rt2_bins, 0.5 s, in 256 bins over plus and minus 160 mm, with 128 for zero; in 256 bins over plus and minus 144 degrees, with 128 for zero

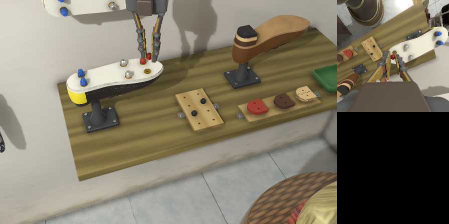R 615 93 236, -1 0 -100, 53 85 0, 14. Camera -60 391 787, 61 -32 -72, -45 -89 1

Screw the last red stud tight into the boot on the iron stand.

0 131 131 122 128 128 130 237
